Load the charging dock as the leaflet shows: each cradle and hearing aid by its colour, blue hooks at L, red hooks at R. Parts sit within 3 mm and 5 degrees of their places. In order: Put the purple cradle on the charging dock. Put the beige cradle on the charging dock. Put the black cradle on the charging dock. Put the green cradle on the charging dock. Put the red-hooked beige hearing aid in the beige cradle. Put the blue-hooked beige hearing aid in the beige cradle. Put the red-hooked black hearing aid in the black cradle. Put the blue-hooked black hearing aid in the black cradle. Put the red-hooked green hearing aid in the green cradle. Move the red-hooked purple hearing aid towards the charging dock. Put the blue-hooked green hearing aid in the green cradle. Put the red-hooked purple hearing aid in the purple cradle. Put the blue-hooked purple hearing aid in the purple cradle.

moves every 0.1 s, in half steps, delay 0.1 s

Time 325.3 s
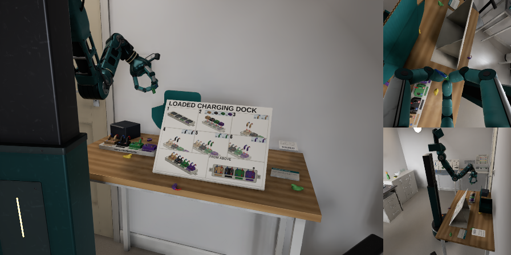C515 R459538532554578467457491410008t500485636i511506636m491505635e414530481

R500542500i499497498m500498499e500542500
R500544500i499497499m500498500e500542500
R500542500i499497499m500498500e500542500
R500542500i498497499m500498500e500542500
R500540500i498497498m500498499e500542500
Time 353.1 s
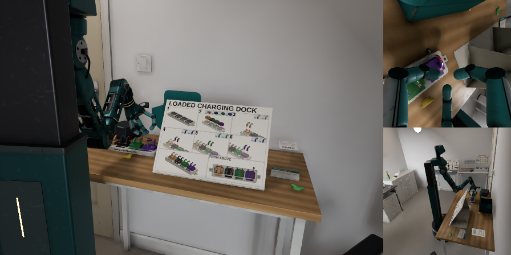C515 R453587538563576481528456415028t500478637i519511636m481511636e415575482

R490486513480434471500
R489486515478434470500
R488484516478436470500
R487484518479436468500
R485484517477438468500
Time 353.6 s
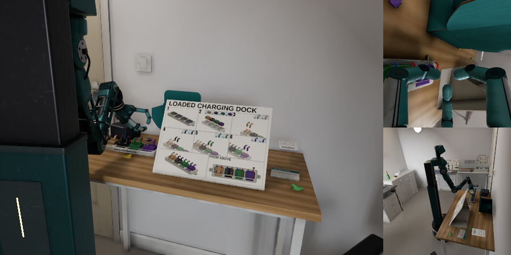C515 R451583542581558510553434447028t500478637i519511637m481511636e411578475

R485484517476438467500
R487484518476438467500
R487488518475440464500
R485486519475440464500
R483488518473440463500
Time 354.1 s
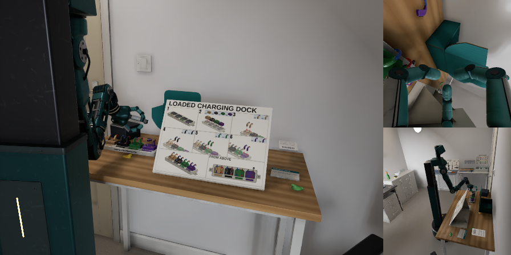C515 R447578548578537550543410499028t500478637i519511637m481511636e409581469

R485488519474442461500
R485490519472444461500
R485488519471444462500
R483488518469444462500
R483490518470444460500
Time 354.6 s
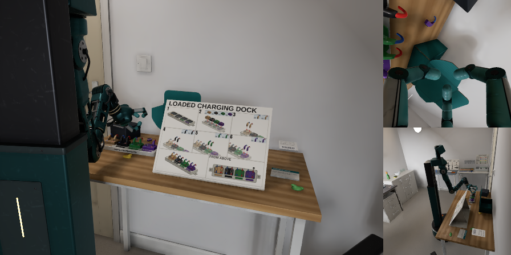C515 R442574554555531577501407537028t500478637i519511637m481511636e409582465

R485492519468446459500
R485492519467448461500
R483494518466448460500
R483494518466446460500
R483494518464448459500
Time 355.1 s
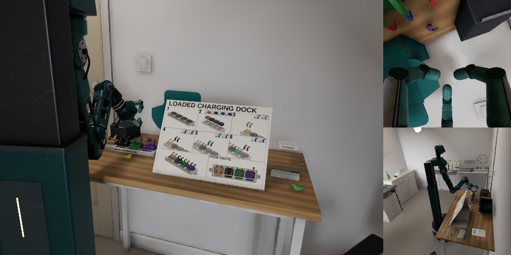C515 R437572560527542587448431550028t500478637i519511637m481511636e410581469

R485494517464448459500
R485494517463448461500
R485496517463450461500
R486496516461450460500
R486496516461450460500
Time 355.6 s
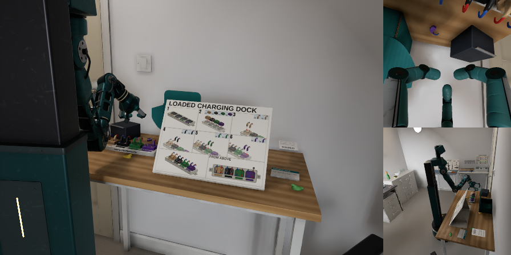C515 R432572564506565576410472532028t500478637i519511637m481511636e411577479

R489496515461450460500
R489498515460450462500
R491498516459452464500
R492498516459452464500
R495500515457450465500
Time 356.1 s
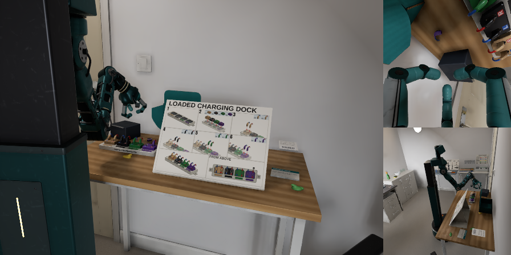C515 R430572567504586551400507495028t500478637i519511637m481511636e410570490

R497504516456450466500
R499508517455450468500
R503512517454450470500
R507518519454448475500
R510526522455448479500
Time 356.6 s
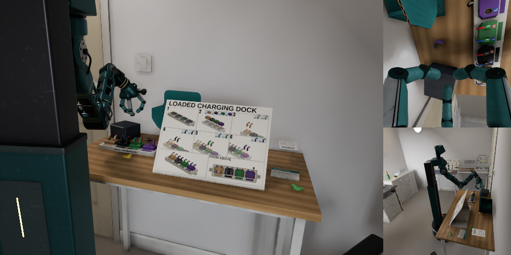C515 R430574571517598512422521441028t500478637i519511637m481511636e408562500

R518540524456450486500
R525552522460456495500
R531562519477474507500
R533564515493494519500
R530552507503508521500
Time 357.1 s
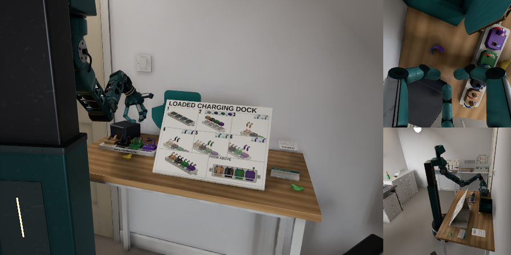C515 R436587576521597488450500414028t500478637i519511637m481511636e411556507

R521536503508512517500
R508520502507508510500
hold
R500500500
hold
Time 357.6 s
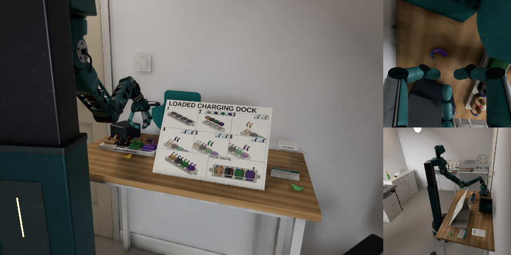C515 R439594577510599490445497417028t500478637i519511637m481511636e416556505

R503500499
R508512493
R514524489
R517530497
R519530507
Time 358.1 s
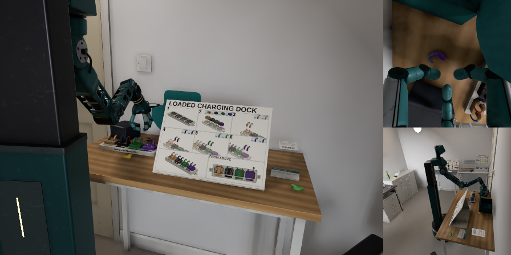C515 R441597575510599490445497417028t500478637i519511637m481511636e417558504

R519528515
R518524519
R516522518
R517522516
R520524509
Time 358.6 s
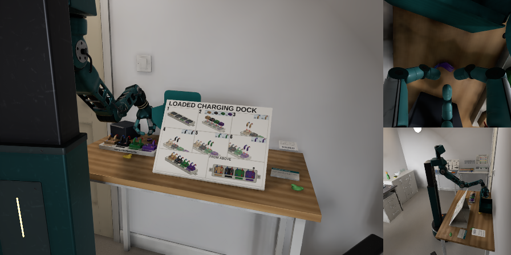C515 R446604579510599490445497417028t500478637i519511637m481511636e419556506

R521524503
R517522497
R509520495
R503516497
R501512498
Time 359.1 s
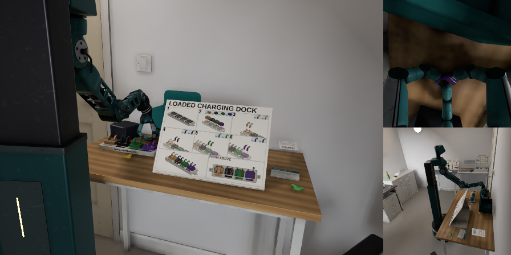C515 R450610579510599490445497417028t500478637i519511637m481511636e422555506

hold
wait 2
Rt500506500i496497500m504498500
hold
Rt500506500m504498500
Rt500504500i496497500m504498500
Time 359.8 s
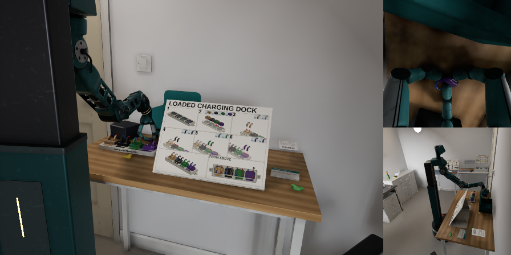C515 R450611579510599490445497417022t500482637i517510637m483510636e422556506

Rt500504500i496497500m504498500
Rt500504500i496497500m504498500
Rt500504499i500500499m500500499
Rt500500498i497498497m503498497
Rt500501497i494497495m506497495
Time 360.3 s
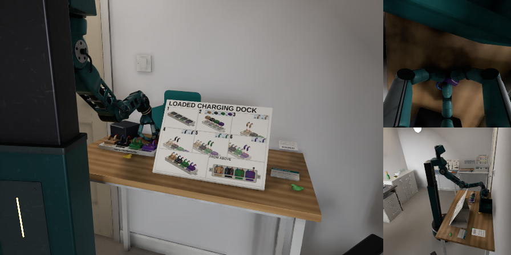C515 R450611579510599490445497417015t500487637i514508638m485509638e422555506

Rt500500499i495497497m505497497
R500498500
R500490500
R497482503
R490476508t500501499
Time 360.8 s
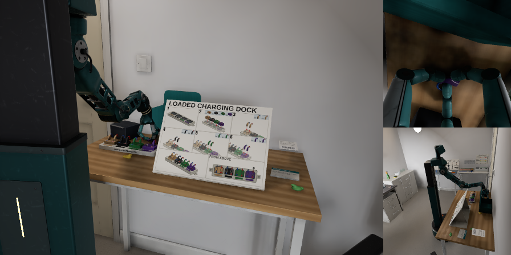C515 R450610579510599490445497417015t500487636i514508637m485509637e422556506

R482474505
R478472496
R478474485i495497497
R481474480t500501499
R481474478
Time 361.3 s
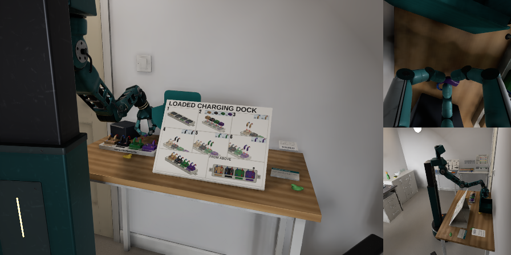C515 R445603579510599491445498417015t500487635i514508637m485509637e419556505

R479472479
R480468486
R482464501
R487470509
R493486506
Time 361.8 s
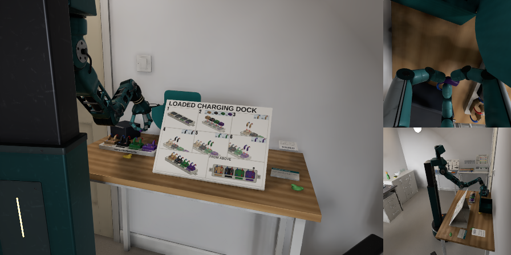C515 R440595575510599491445498417015t500487635i514508637m485509637e417558504

hold
Rm506497496
hold
R498488499502498496500
R492470494501492489500
R484448486503488484500
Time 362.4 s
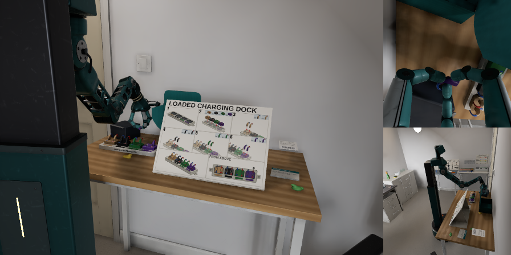C515 R439593576510599490445498417015t500488635i514508637m485509637e416557505

R483432479509490484500
R487420466517494492500t500501500
R493414453525500503500i494497497
R505412441534504518500
R521412430541504530500
